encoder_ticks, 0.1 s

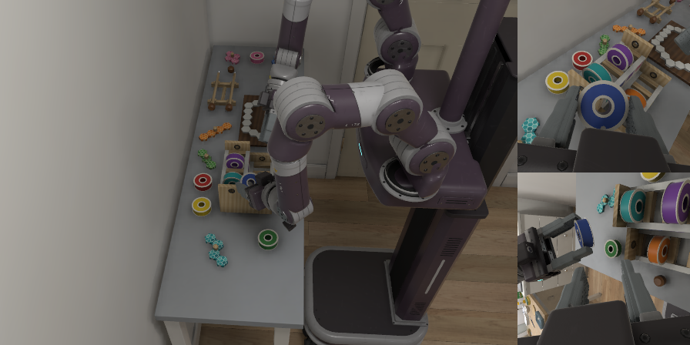R joints -2 23 33 119 -76 -48 72, 383 -18 218, 22 73 -65, 24 -68 -69, 40. L joints 16 38 34 115 -68 -61 -8, 417 103 172, 48 -71 -52, -83 -56 0, 55. Torso joints 798. Base. Camera 351 891 1106, 4 -66 -75, -100 -6 0
2030,2305,2426,3396,1178,1499,2869,40,2230,2480,2434,3361,1274,1355,1953,55,798,0,0,2048

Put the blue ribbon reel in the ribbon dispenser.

2096,2359,2406,3369,1055,1398,2911,40,2195,2465,2450,3379,1227,1308,1912,45,798,0,0,2048
